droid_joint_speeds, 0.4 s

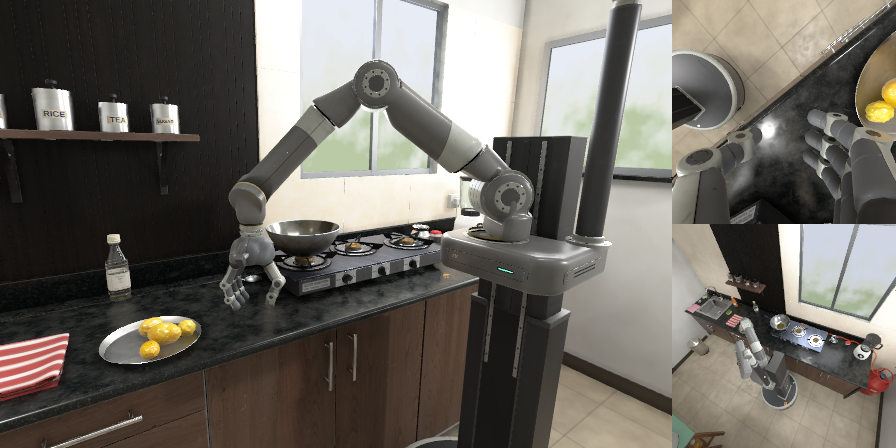R joints 39 46 0 90 -14 51 -8, 530 -383 949, -1 0 -100, 72 -70 0, 58, tips 0 -42 176, 30 39 178, 0 40 178, -30 39 178. Torso joints 855. Base. Camera 883 463 1346, -58 -79 -21, -81 59 1

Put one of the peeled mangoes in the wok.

[-0.01, 0.02, 0.00, -0.03, -0.01, 0.02, 0.01, 0.62, 0.000, 0.000, 0.000, 0.000, 0.000, 0.000, 0.000, 0.000, 0.000, 0.000, 0.000, 0.000, 0.000, 0.064, 0.000, -0.009]
